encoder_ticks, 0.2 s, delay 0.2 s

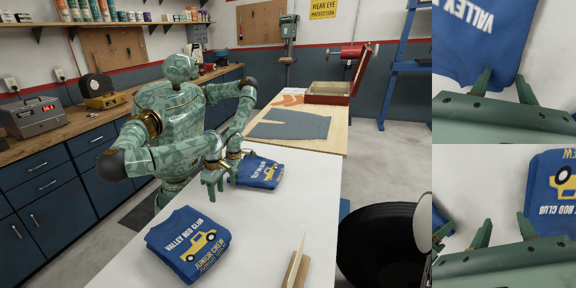R joints 110 62 -97 121 -122 106 25, 458 -274 113, 0 0 -100, 0 -100 0, 50. L joints 121 -6 -124 97 122 -60 119, 431 -65 22, 1 -5 -100, 17 -98 5, 50. Torso joints 238. Base. Camera 790 -806 631, -46 77 -45, 88 47 -8
3297,2755,947,3427,663,3257,2336,50,3419,1980,641,3150,3434,1368,3397,50,238,0,0,2048

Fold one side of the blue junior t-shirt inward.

3297,2753,947,3427,663,3258,2338,50,3420,1982,637,3155,3430,1369,3400,41,238,0,0,2048
